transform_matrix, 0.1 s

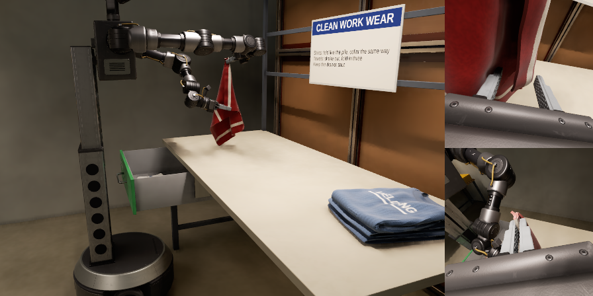R 646 -34 1324, -53 77 -34, 82 57 1, 5. L 627 -60 1068, 96 -4 -27, -4 -100 0, 56. Base. Camera 4 -1963 1340, 29 93 -24, 95 -30 -1
right matrix: -0.202 0.822 -0.533 0.646 0.280 0.570 0.773 -0.034 0.939 0.007 -0.345 1.324; gripper: 0.005
left matrix: 0.265 -0.040 0.963 0.627 -0.007 -0.999 -0.039 -0.060 0.964 0.003 -0.265 1.068; gripper: 0.056
base: 0.000 0.000 0.000

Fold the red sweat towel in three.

right matrix: -0.203 0.820 -0.536 0.646 0.278 0.573 0.771 -0.034 0.939 0.007 -0.344 1.324; gripper: 0.000
left matrix: 0.270 -0.040 0.962 0.627 -0.015 -0.999 -0.037 -0.061 0.963 -0.004 -0.270 1.068; gripper: 0.040
